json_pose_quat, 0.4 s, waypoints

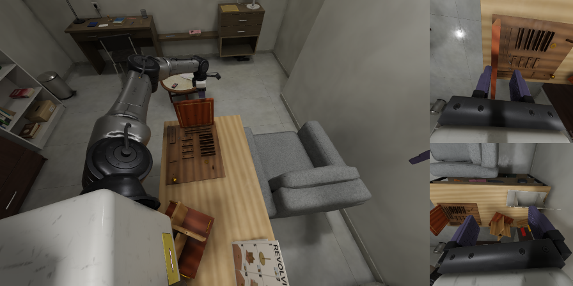R 627 4 660, 0 0 -100, 0 -100 0, 94. L 348 785 331, 0 -1 -100, -27 -96 1, 36. Base. Head 71 58. Camera 183 65 933, 17 50 -85, 95 -33 0
{"right": {"position": [0.627, 0.004, 0.660], "rotation": [0.000, 1.000, 0.000, 0.000], "gripper": 0.094}, "left": {"position": [0.348, 0.785, 0.331], "rotation": [0.006, 0.991, -0.136, 0.001], "gripper": 0.036}, "base": [0.000, 0.000, 0.000], "head": [1.239, 1.009]}

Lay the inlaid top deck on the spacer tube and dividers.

{"left": {"position": [0.355, 0.799, 0.305], "rotation": [-0.002, 0.995, -0.095, -0.001]}}
